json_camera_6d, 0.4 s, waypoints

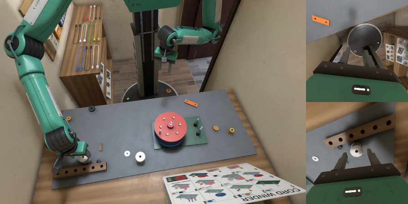R -332 246 767, 0 55 83, -100 2 -1, 64. L 65 -183 928, 0 56 83, -94 -28 19, 44. Base. Camera 851, 0 -56 -83
{"right": {"position": [-0.332, 0.246, 0.767], "rotation": [0.021, 0.832, -0.554, -1.000, 0.020, -0.009], "gripper": 0.064}, "left": {"position": [0.065, -0.183, 0.928], "rotation": [-0.338, 0.781, -0.525, -0.941, -0.281, 0.188], "gripper": 0.044}, "base": [0.000, 0.000, 0.000]}

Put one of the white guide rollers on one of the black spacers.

{"right": {"position": [-0.330, 0.265, 0.795], "rotation": [0.021, 0.832, -0.554, -1.000, 0.019, -0.009], "gripper": 0.064}, "left": {"position": [0.065, -0.184, 0.928], "rotation": [-0.338, 0.780, -0.526, -0.941, -0.281, 0.188], "gripper": 0.044}, "base": [0.000, 0.000, 0.000]}
